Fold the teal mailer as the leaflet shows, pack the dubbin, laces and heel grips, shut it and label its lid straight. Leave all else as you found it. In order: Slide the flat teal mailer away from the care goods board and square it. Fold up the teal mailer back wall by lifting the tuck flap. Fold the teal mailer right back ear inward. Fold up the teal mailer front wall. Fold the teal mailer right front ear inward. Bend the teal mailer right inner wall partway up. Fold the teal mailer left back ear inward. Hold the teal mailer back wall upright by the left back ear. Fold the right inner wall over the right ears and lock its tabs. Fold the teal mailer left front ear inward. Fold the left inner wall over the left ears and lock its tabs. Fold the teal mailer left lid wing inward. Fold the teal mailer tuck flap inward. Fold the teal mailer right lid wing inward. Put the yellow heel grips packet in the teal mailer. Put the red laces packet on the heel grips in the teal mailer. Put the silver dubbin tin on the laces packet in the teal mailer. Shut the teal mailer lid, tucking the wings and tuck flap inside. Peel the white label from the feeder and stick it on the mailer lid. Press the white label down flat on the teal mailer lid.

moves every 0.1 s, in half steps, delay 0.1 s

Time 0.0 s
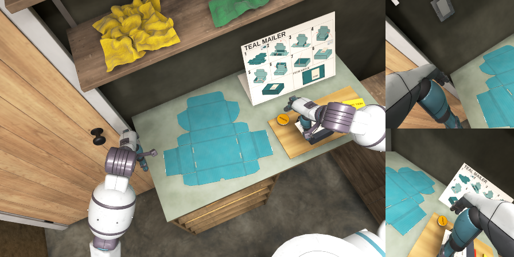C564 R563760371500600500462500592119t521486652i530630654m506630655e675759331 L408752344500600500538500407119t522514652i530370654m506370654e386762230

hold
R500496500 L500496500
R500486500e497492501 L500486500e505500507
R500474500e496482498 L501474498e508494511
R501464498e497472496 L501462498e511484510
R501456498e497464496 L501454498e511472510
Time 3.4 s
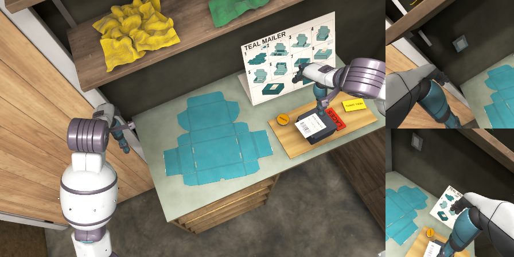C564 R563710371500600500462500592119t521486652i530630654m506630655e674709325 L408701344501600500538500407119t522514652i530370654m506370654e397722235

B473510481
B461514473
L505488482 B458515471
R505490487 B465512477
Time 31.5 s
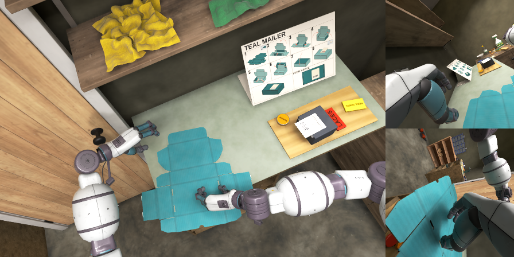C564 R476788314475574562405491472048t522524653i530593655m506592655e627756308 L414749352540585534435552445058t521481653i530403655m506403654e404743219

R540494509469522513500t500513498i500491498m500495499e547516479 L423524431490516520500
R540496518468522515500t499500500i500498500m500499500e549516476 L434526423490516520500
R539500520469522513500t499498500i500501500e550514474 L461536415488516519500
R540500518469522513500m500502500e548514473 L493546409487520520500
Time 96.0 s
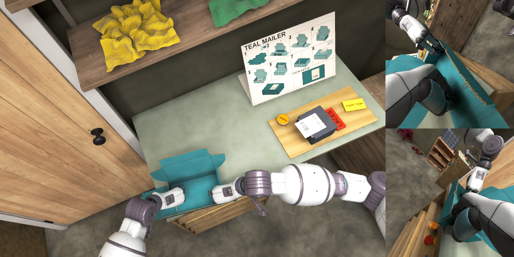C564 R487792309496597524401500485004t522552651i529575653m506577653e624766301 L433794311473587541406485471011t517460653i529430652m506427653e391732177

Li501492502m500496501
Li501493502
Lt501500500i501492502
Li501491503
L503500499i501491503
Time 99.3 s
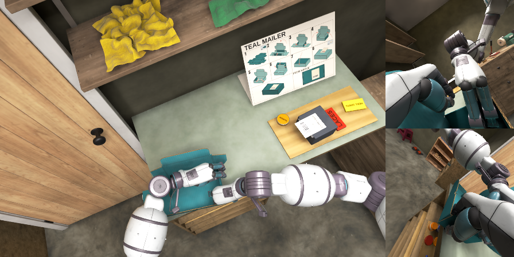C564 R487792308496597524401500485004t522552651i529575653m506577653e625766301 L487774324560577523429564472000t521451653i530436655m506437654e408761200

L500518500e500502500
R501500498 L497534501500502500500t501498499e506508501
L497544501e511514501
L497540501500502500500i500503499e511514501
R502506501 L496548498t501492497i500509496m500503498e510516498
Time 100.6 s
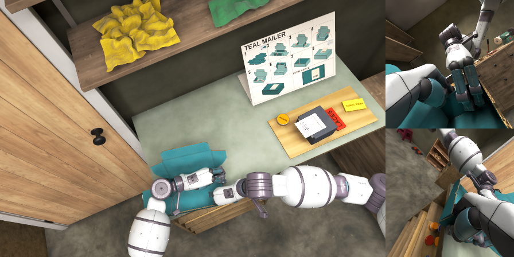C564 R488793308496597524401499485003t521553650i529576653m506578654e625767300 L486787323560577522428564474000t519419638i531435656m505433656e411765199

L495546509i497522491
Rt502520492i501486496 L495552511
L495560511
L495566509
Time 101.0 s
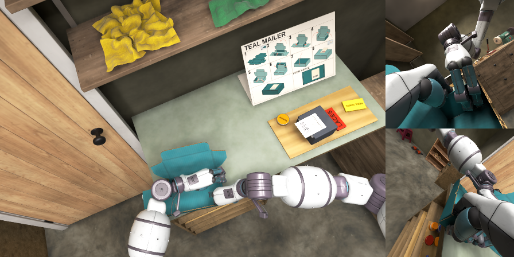C564 R488793308496597525401499485004t521553651i529576654m506578654e625767300 L485787323560576523428564474000t519419637i533434656m504433656e411765199

L496566507t504510507i495523490m502514494
hold
hold
R495510504t501510496i500493498m500495498
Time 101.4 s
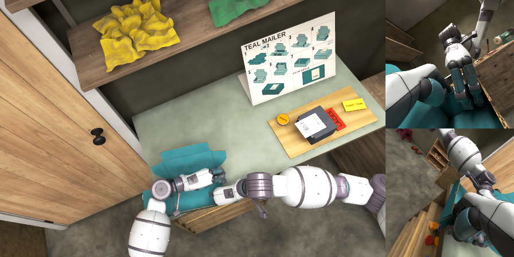C564 R488793308496597525401499485004t521553651i530577654m506578654e625767300 L485787323560576523428565474000t520417637i533434656m504432656e411765199

R495506504t500501500i500500501m500499500
R495502504t500499500i500501500m500501500
R495500504
R495496506t500499499i500500499m500501499
R495494506i500501500
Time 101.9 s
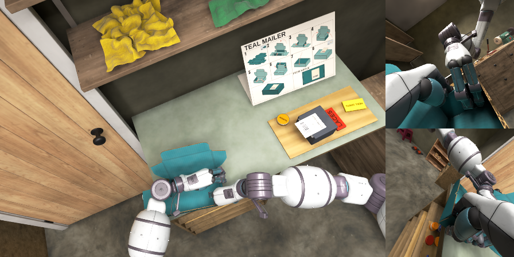C564 R488793307496597524401500485008t520551651i530579654m506580655e625767301 L485787323560576523428565474000t520417637i533434656m504432656e411765199

R494496508t501498500i500503500m500503500
Rt501498500m500502500
Rm500501500
Ri500499500m500499500
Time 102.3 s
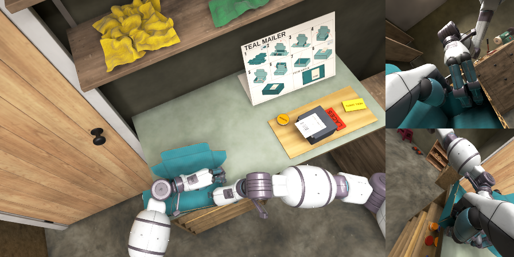C564 R488791307496597524401500485012t521549651i530582654m506582654e624766301 L485787323560576523428565474000t520417637i533434656m504432656e411765199

Rt500492501i500499500m500498500
Rt500490502
R495508511t500491502i500499500m500498500
R494510512t500494501i500498500
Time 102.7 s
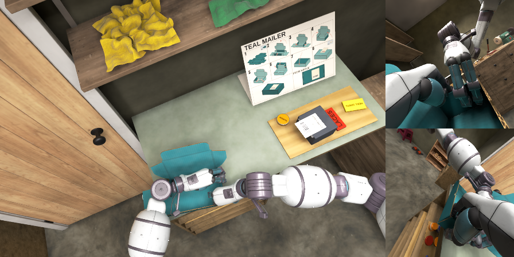C564 R488791307496597524401500485020t521540652i530580654m506580654e624766301 L485787323560576523428565474000t520417637i533434656m504432656e411765199

R491510513t500497501
R491508513i500499500
hold
hold
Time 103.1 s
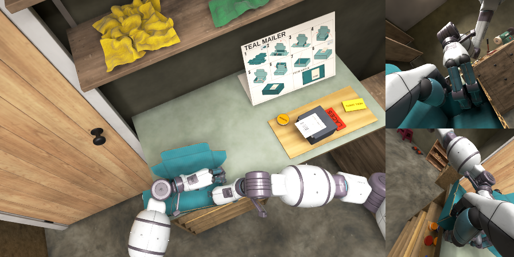C564 R487792308496597524401500485021t521537653i530579654m506579654e624766301 L485787323560576523428565474000t520417637i533434656m504432656e411765199

hold
Rt501503500i500498500m500498500 L498526508
Rt501505500i500496500m500496500 L498488508e491488504
Rt500505500 L497450510t504509506e483474507
Rt500505500i500501500m500501500 L492420503i496519492e479466505
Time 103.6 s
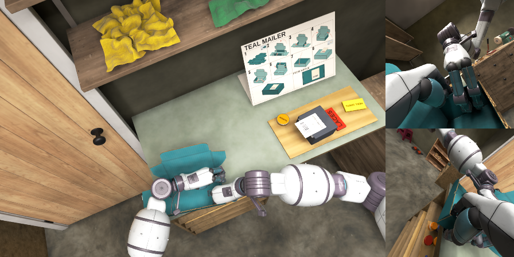C564 R486793310496597524401500485015t521541653i530576654m506577654e624767301 L485784324560577522428564473000t519422639i532439654m504436655e409763200

R502502496t500504500i500502500 L467426485502500501500t503518509i497508496m501500498e474462489
Rt500505500 L440456469503500504500t500537513i498486501m501485500e472464467
Rt500504500 L418476467504500506500t500555514i499473501m500474501e470466458
Rt500504500 L414482471504500506500t497553514i499467501m501475501e472466459
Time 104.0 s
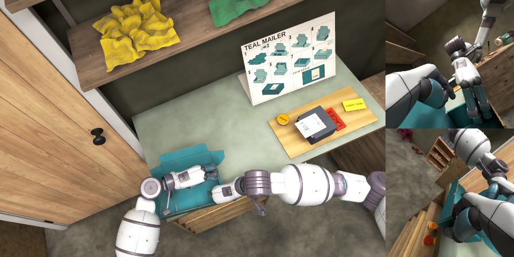C564 R487792309496597524401500485011t521546653i530578654m506579654e624766301 L474771320558578524426562474000t519422637i531440651m504429653e403755195

Rt500504500 L414488471503500508500t502551515i499465504m499477502e475466460
R500506504t500503499i500498500 L415488472503498508500t504537507i499478501m502486499e477466461
R501506521500498500500t501510496i500493498m500496499 L417494473504498509500e479468462
R499508542500496500500t502520492i500486496m500493498 L414500478508498511500
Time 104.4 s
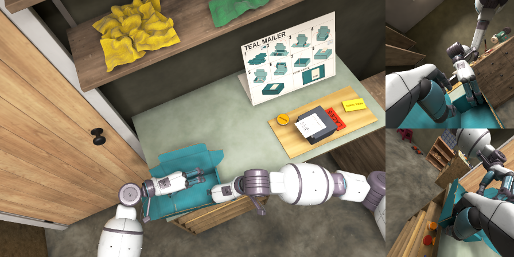C564 R487793311496597524401500484007t522550653i530576654m506579654e624766301 L457769314553581527423559475052t521477653i530405655m505405654e398748187

R497504559500496500500t503524489i499484494m500491496 L412502491511496513500
R496504561500496500500t503523490 L413506503513496514500
R495504558500496500500t503523490m501491497e496480516 L413510511513496514500e492486494
R495506554500496500500 L420510515513496514500
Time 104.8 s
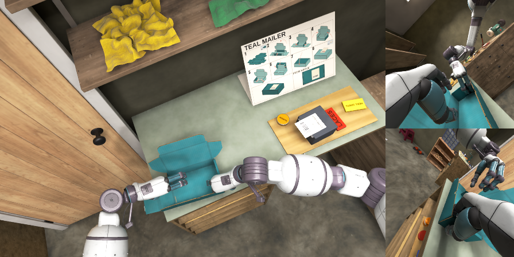C564 R486793324495597524402500481004t521552652i529575654m506578654e623762304 L436769315544582537418554478055t521480653i530404654m506404654e396745183

R498516535i500485495 L449508512
R500528513
R502530501 L499504502499500502500
hold
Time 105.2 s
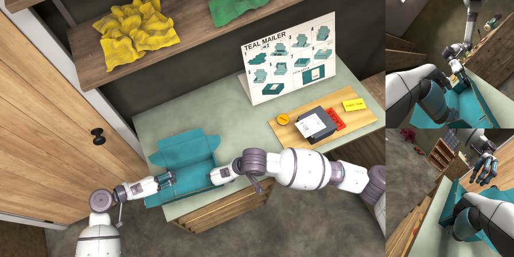C564 R485793327494597524402499480004t521552652i529575654m506577654e623761305 L432769316541582539417552479055t521480653i530404654m506404654e396744183

hold
L498504504
hold
hold
L497504505
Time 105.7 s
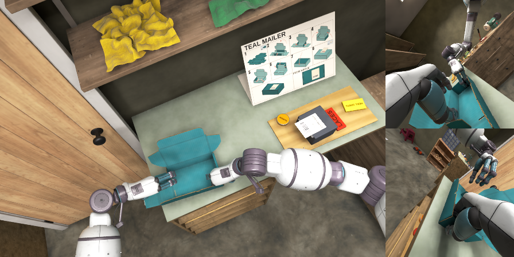C564 R485793327494597525402499480004t521552652i529575654m506577654e623761305 L432769316541582539417551479055t521480653i530404654m506404654e396744183

hold
hold
hold
L492510476
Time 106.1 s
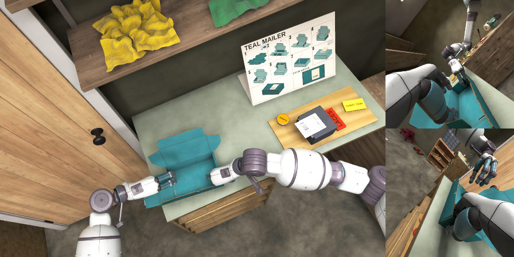C564 R485793327494597524402499480004t521552652i529575654m506577654e623761305 L432770316541582539417551479055t521480653i530404654m506404654e396744184

L485516450
L481520432
L485520434498500499500e488468431
L504524448490494493500
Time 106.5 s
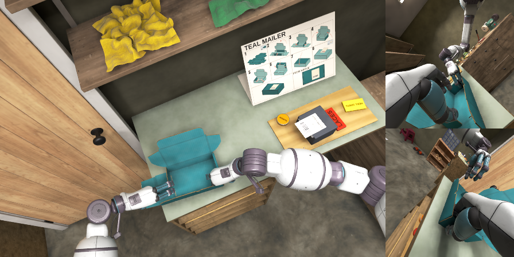C564 R485793327494597525402499480004t521552652i529574654m506577654e623761305 L429773304541583539417551479055t521480653i530404654m506404654e394740171

L524528467482488486500
L528538485475484483500
L515542497475484483500
L498546517481490488500
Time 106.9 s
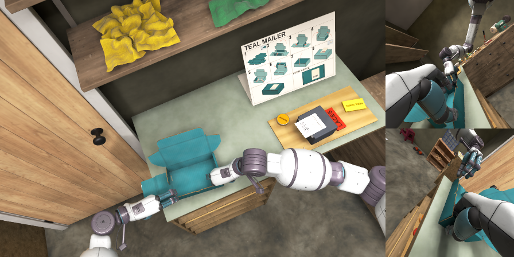C564 R485793327494597524402499480004t521552652i529575654m506577654e623761305 L434779298546583531425555463055t521480653i530404654m506404654e394739165

L485546537489496495500
L481532558494500499500e513536563
L488518568494502499500e512530573
L507506569494502499500e512524573
